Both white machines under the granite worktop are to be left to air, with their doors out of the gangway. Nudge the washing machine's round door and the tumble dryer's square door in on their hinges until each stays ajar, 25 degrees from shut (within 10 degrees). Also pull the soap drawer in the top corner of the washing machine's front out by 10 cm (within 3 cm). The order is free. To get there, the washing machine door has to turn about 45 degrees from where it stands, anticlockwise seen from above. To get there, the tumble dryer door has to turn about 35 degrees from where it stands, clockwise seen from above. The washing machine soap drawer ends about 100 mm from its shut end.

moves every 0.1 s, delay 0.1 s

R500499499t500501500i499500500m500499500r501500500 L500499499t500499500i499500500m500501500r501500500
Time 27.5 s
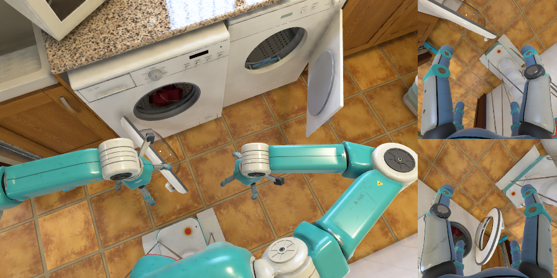C572 R528705287501600499407500463126t500427623i572500623m500572623r428500623e599643280 L455679283499600501593500537126t500573623i573500623m500427623r427500623e387623257

R506498503501500499500t500509500i491500500m500491500r509500500 L499499500t500491500i491500500m500509500r509500500
R515497508503500499500t500512500i488500500m500488500r512500500e508489490 L497500502501500500500t500488500i488500500m500512500r512500500
R525496515506500498500t500511500i489500500m500489500r511500500e515479483 L495501503502499499500t500489500i489500500m500511500r511500500
R534496520508500497500t500508499i490500499m500490499r510500499 L493502503503499499500t500492500i489500500m500511500r511500500
R540495524510500496500t500506500i489500500m500489500r511500500 L491503505503499499500t500494500i489500500m500511500r511500500
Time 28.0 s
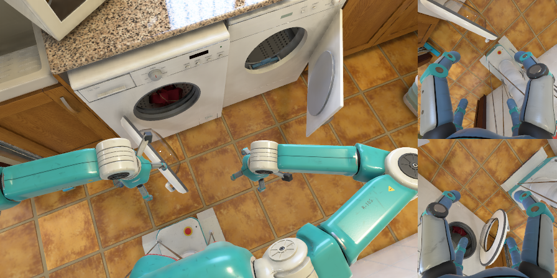C572 R538704293504600507407506463105t500441623i559500624m500559624r441500624e604633273 L453680284500600503593498538106t500559623i559500623m500441623r441500623e384624256

R544494526511500496500t500505500i489500500m500489500r511500500 L490503506504499499500t500495500i489500500m500511500r511500500
R545494527511500496500t500505500i488500500m500488500r512500500 L489504507504499499500t500495500i489500500m500511500r511500500
R545494526510500495500t500507500i489500500m500489500r511500500 L487504507504498499500t500494500i489500500m500511500r511500500
R544495526510500495500t500508500i495500500m500495500r505500500 L486505508505498498500t500492500i490500500m500510500r510500500
R544495527511500496500t500508500i495500500m500495500r505500500 L486505510505498498500t500492500i495500500m500505500r505500500
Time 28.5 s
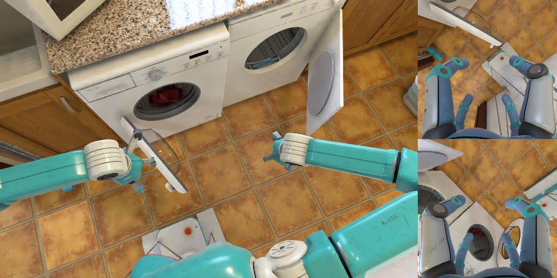C572 R562701308512596526409521465080t500450623i544500623m500544623r456500623e606609262 L447683289503599511591493540080t500550624i543500624m500457624r457500624e378626254

R544494527511500496500t500508500i496500500m500496500r504500500 L485506510505498498500t500491500i496500500m500504500r504500500
R545494526510501496500t500497500i498500500m500498500r502500500 L485505510506498498500t500496500i499500500m500501500r501500500
R545495526510501496500t500509498i482500496m500482496r518500496 L484505509506498499500t500493499i484500497m500516497r516500497
R544495527511500495500t500504500i499500500m500499500r501500500 L485506509505498499500t500497500i499500500m500501500r501500500
R544495526511500495500t500511498i487500497m500487497r513500497 L485506510505498498500t500489498i487500497m500513497r513500497
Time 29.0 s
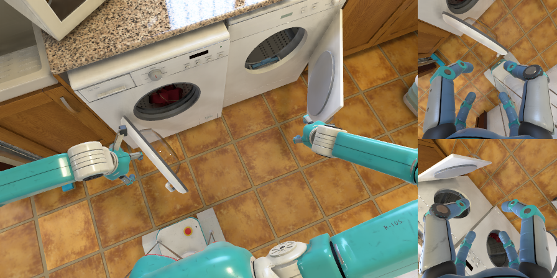C572 R586699323519588544411534471060t500460623i533500622m500533622r467500622e603599258 L438687295505598521589486542060t500540623i533500622m500467622r467500622e370628251

R545495526511500496500t500501500i507500501m500507501r493500501 L485505510506498498500t500499500i507500501m500493501r493500501
R545495527511500496500 L484505510506498498500t500501500
R544495527510500495500t500497501 L485506510505498499500i508500501
R544495527510500495500 L485506510505498499500m500496500
R544495527511501496500 L484505510506498498500
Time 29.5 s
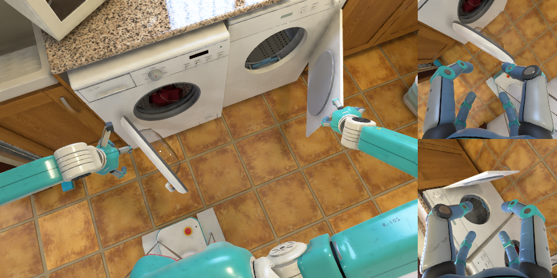C572 R611697338526576560414547478065t500460623i539500623m500539623r461500623e604602258 L430690301508595530587479544065t500539623i539500623m500461623r461500623e364631247

R544495526511501496500 L484505509506499498500
R544495527511500496500 L485506509505499498500
R544495527511500495500 L487505509505498498500
R544495527511500495500 L488505508505498499500
R544494527511500496500 L489504507504498499500
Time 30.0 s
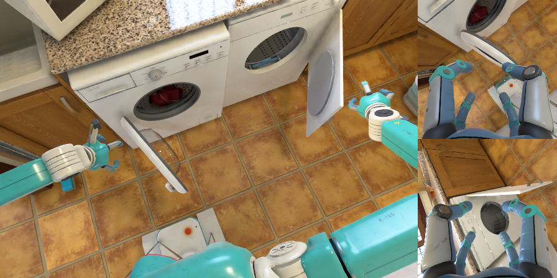C572 R636694353532560573418557489066t500460623i539500623m500539623r461500623e608614261 L422694307510591540585471544066t500539623i539500623m500460623r460500623e358635242

R544495528511500496500 L490503506503499499500
R542496526510500495500 L491502505503499499500
R539495524510500496500 L492502504503499499500
R533495519508501497500 L494502503502499499500
R526497513506501497500 L496501503502499500500
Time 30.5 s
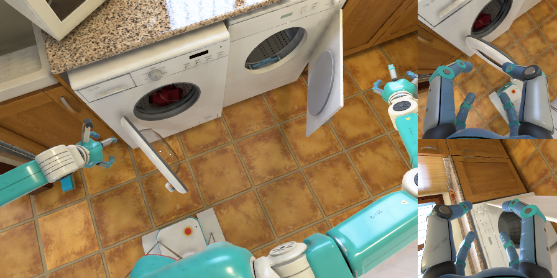C572 R657692367535544582422563499066t500460623i539500623m500539623r461500623e609637265 L418696310511589545584467544066t500539623i539500623m500460623r460500623e356637240

R515497508 L497500502
hold
R501498500
hold
hold
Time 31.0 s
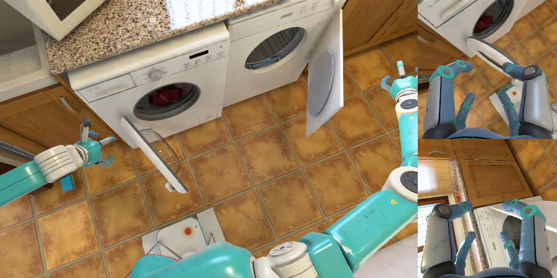C572 R661692369536541584424564501066t500460623i539500623m500539623r461500623e607644266 L417696310511588546583467544066t500539623i539500623m500460623r460500623e355637240

hold
R500498499
R500497499 L501497499
R500497499
hold
hold
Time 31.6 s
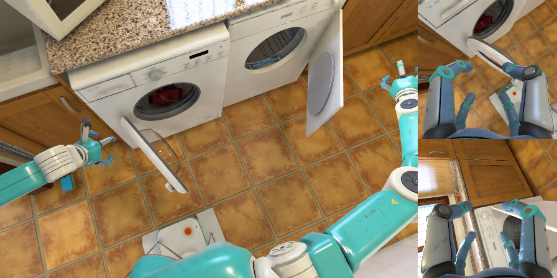C572 R661691369536541584424564501066t500460623i539500623m500539623r461500623e607644266 L417695310511588546583467544066t500539623i539500623m500460623r460500623e356637240

hold
R500501499 L500501499
R500506499e500508500 L500506499e499511499
R501512499e500513500 L500512499e499520499
R500516500e500517500 L500516500e499525500
R500518500e500520500 L500519500e499527500
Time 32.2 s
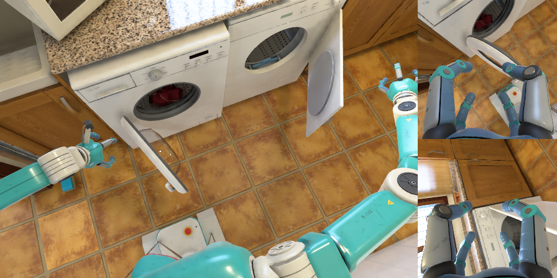C572 R661696369536541584424564501066t500460623i539500623m500539623r461500623e607649266 L417701310511588546583467544066t500539623i539500623m500460623r460500623e355644240

R500523499e499524500 L500523499e499529500
R501523499e499524501 L501522499e499527500
R500521500e500523501 L501521500e499526501
R500520500e500522500 L500521500e499526501
R500521499e500522500 L500521499e498526500
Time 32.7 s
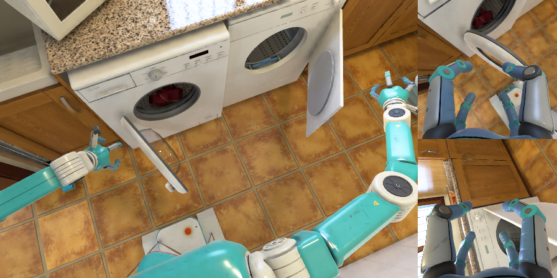C572 R661709369536541584424564501066t500460623i539500623m500539623r461500623e607661266 L417714310511588546583467544066t500539623i539500623m500460623r460500623e355659240

R500519499e500520500 L500518499e498524501
R500519499e500520500 L500519499e498524501
R501518499e500520500 L500519500e499523501
R500517499500501500500e500518500 L500516500e499521501
R500514500e501515500 L501513499e499519501
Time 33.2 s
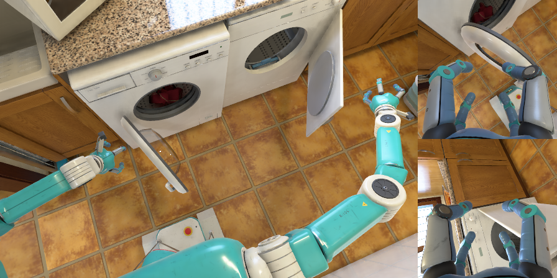C572 R661720369536541584424565502066t500460623i539500623m500539623r461500623e607671266 L417725310511588546583467544066t500539623i539500623m500460623r460500623e354672240

R500516500e500518500 L500517499e498522501
R501519499e500521500 L500519500e498523502
R501519499e501520499 L500518500e498523502
R500520499e500522500 L500520499e498525502
R500519499e500521500 L500520499499500500500e498525501
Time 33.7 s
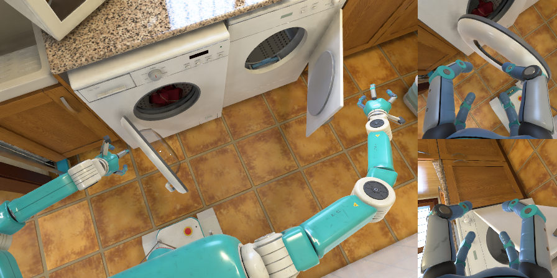C572 R661731369537541583424565502066t500460623i539500623m500539623r461500623e607682266 L417735310511588546583467544066t500539623i539500623m500460623r460500623e353684241

R500518499e500519500 L500518500e498523502
R500517500e500519500 L501517500e498523502
R500518500e500520500 L500518499e497524502
R500519499e500521500 L500519499e497525502
R501519499e500521500 L500519500e498525502
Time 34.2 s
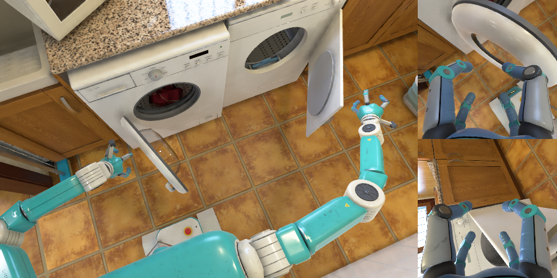C572 R661742369537541583424565502066t500460623i539500623m500539623r461500623e608693266 L417746310511589545583467545066t500539623i539500623m500460623r460500623e352697243

R501518499e500519500 L500517500e498524502
R501517499e500519500 L500517499e497524502
R500517500e501519500 L500517499501500500500e497525502
R500515500e501518499 L500515500e497525503
R500511499e501514499 L500511500e498522504
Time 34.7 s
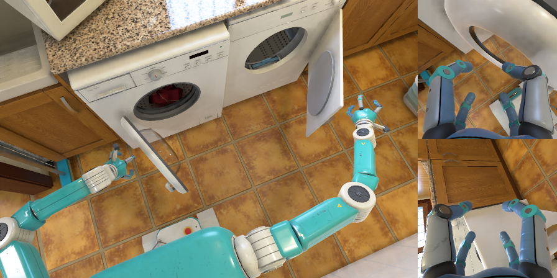C572 R661752369536541584424565502066t500460623i539500623m500539623r461500623e608703266 L417756310511588546583467544066t500539623i539500623m500460623r460500623e351710244

R500506499 L501506499e499515502
Le500508501
L500499500
hold
hold
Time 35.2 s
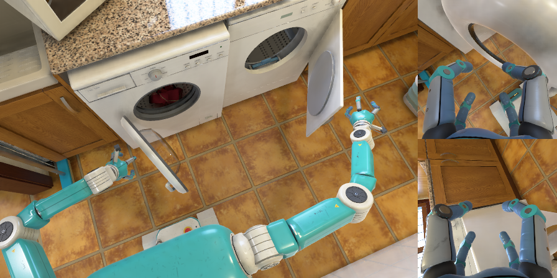C572 R661753369537541584424565502066t500460623i539500623m500539623r461500623e608704266 L417758310511588546583467544066t500539623i539500623m500460623r460500623e351714245

hold
R493501501501500500500 L504501503
R486501502 L508502506
R483501502 L510501508
R481499502 L510500509
R478500502 L511500509501500500500
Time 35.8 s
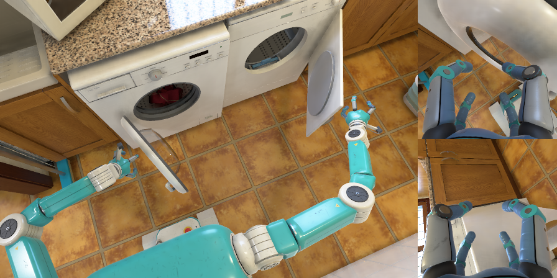C572 R655754370537540584424565502066t500460623i539500623m500539623r461500623e608700266 L420758313511588546583467544066t500539623i539500623m500460623r460500623e355715248

R476500503 L512499508502499500500
R472500504 L514499509502498499500
R468500505 L517500511503497499500
R465501505 L519500513504497499500
R463502507 L522500516505496499500
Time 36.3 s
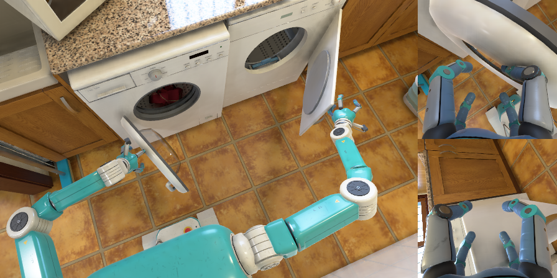C572 R640755372537540584424565502066t500460623i539500623m500539623r461500623e607692270 L428759319510586549581464546064t500538623i539500623m500460623r460500623e362717253

R462502509 L521500517505496500500t500503500
R462501511 L520500517505496500500
R463501512 L519500518505496499500t500501500
R464502512 L519500519505496499500
R464502514 L518500520505496500500
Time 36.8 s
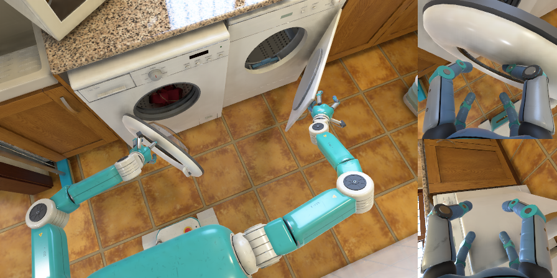C572 R620757378537540584424565502066t500460623i539500623m500539623r461500623e605695274 L439760329507582557577459548066t500540623i539500623m500460623r460500623e374719259

R465501515 L518500520505496500500
R465501516500499500500 L517500521505496499500
R466502517 L516499521505496499500
R467501519 L515499522504496500500
R468501519 L514500522504496500500
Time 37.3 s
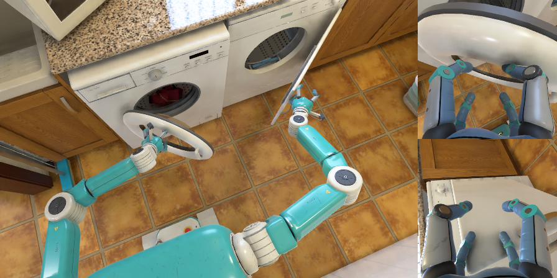C572 R601758387536541584424565502066t500460623i539500623m500539623r461500623e600706281 L448760340503576565573454550066t500539623i539500623m500460623r460500623e388719263

R472501517 L513500521505496500500
R477500515 L512500519504497500500
R482499513 L509499516503498500500
R485500511 L507499513503498500500
R488499509 L505499509
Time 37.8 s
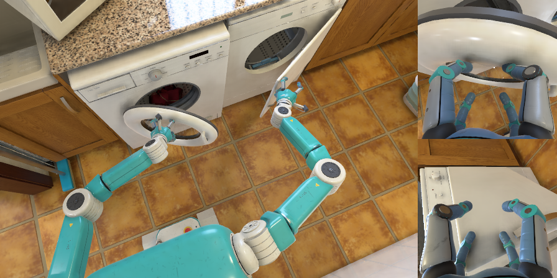C572 R588759396536541584424565502066t500460623i539500623m500539623r461500623e593714289 L454760351500572569570451552066t500540623i539500623m500460623r460500623e401718265

R491499506 L504499506502499500500e510495503
R495498503 L502498504
L501498501
hold
hold
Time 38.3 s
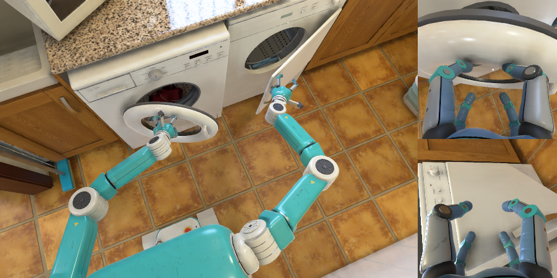C572 R585759399536540584424565502066t500460623i539500623m500539623r461500623e591715290 L456760354499570571569450551066t500540623i539500623m500460623r460500623e403716266

hold
hold
R501499499
hold
hold
R501498500
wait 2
R507497493 L497491492502499501500t500492500i492500500m500508500r509500500e489494501
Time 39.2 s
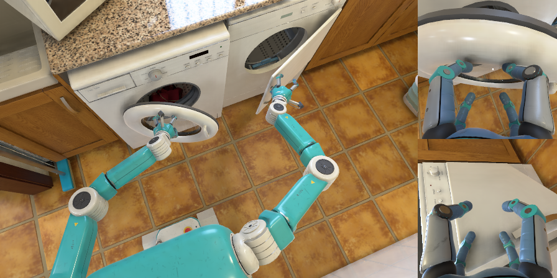C572 R585760399536540584424565502066t500460623i539500623m500539623r461500623e591715290 L456760354499570571569450551066t500540623i539500623m500460623r460500623e403716266

R514496486 L492483484504498501500t500496500i495500499m500505499r505500499e477489502
R520491480 L482475481507497501500t500486496i479500494m500521494r521500494e466488500
R523487478 L472471483508496501500t500495500i495500500m500505500r505500500
R524482478 L463469489509496501500i497500501m500502501r503500501
R522478480 L458469496510496501500t500499502i502500503m500498503r498500503
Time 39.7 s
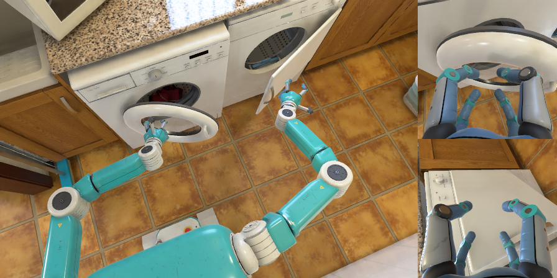C572 R596755389536540584424565502066t500460623i539500623m500539623r461500623e600704282 L444748346493561579568444548044t500529622i528500622m500472622r472500622e385711265

R519475482 L455471503510495502500t500491497i486500495m500514495r515500495
R516473485 L454474508510495502500t500498500i499500500m500501500r501500500
R513476488 L454478514510495501500t500492498i489500497m500511497r512500496
R508481492 L455482520510496501500t500504502i507500503m500494503r493500502
R504490496 L460488526510496502500m500495502r494500502e489493496
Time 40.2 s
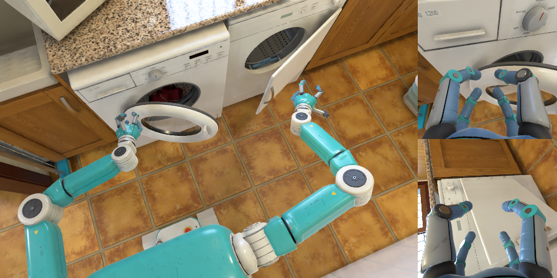C572 R603743382536540584424565502066t500460623i539500623m500539623r461500623e603686276 L419735353485545588565437543031t500523622i521500621m500479621r480500621e369707260

R502496498 L468494529509496502500e499483502
L479499526507497501500e507478507
L488502519504498500500e510481507
L495502510502499500500e508490504
L499499503
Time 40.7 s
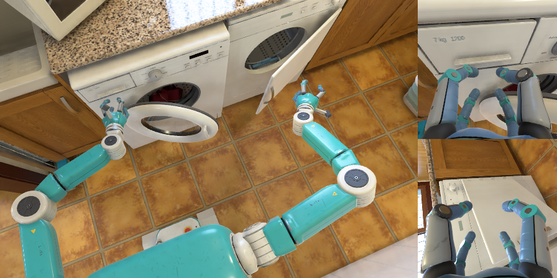C572 R603742381536541584424565502066t500460623i539500623m500539623r461500623e603685276 L408734365480534592564433539042t500528623i528500623m500473623r473500623e372699262

hold
hold
L498498507
L495497515
L494496517
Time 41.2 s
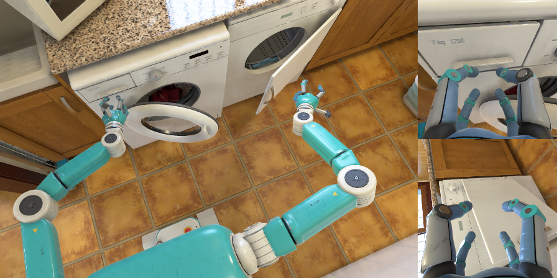C572 R603742381536541584424565502066t500460623i539500623m500539623r461500623e603685276 L407734368480534592564433539042t500528623i528500623m500473623r472500623e374699263

L494497515t500496500i495500500m500504500r504500500
L495497513t500495500m500505500r505500500
L495498511t500495500i494500500r505500500
L497498507t500495500i494500500m500505500r505500500
Lt500495500i494500500m500505500r505500500
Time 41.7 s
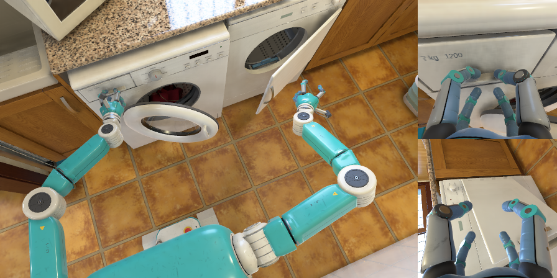C572 R603742381536541584424565502066t500460623i539500623m500539623r461500623e603685276 L404734375480534592564433539032t500522623i522500623m500477623r477500623e379700265

L500498500t500495500i495500500m500505500r505500500
L500498501t500495500i495500500m500505500r506500500
Lt500495500i494500500m500505500r506500500
L500499501t500495500i500500499m500505500r506500500
Lt500499500i501500500m500505500r506500500
